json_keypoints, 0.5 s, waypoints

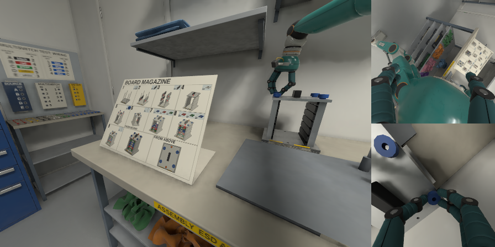R 282 -806 214, 14 -11 -98, 89 -41 17, 16, tips 0 -18 145, 12 16 147, -12 16 147. L 94 362 85, 40 -71 -58, 61 -27 75, 126, tips 0 75 145, 12 -74 147, -12 -74 147. Base. Head -46 16. Camera 173 -67 229, 67 -69 -28, -72 -70 0
{"right": {"points": [264.9, -793.8, 332.4, 265.3, -798.9, 211.1, 297.9, -814.0, 217.3], "thumb": [0.0, -17.6, 144.9], "index": [11.5, 15.9, 147.1], "middle": [-11.5, 15.9, 146.6]}, "left": {"points": [46.4, 447.7, 154.8, 138.4, 342.7, 139.7, 49.7, 382.3, 30.5], "thumb": [0.0, 75.1, 145.4], "index": [11.5, -74.0, 146.5], "middle": [-11.5, -74.1, 146.5]}, "base": [0.0, 0.0, 0.000], "head": [-0.801, 0.280]}

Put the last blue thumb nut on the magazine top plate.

{"right": {"points": [264.7, -794.0, 330.2, 282.1, -796.5, 211.0, 283.0, -817.6, 213.5], "thumb": [0.0, -11.7, 143.9], "index": [11.5, 10.0, 144.8], "middle": [-11.5, 4.2, 142.1]}, "left": {"points": [46.6, 447.6, 154.7, 138.6, 342.6, 139.5, 49.9, 382.2, 30.4]}, "base": [-0.2, 0.1, 0.000]}
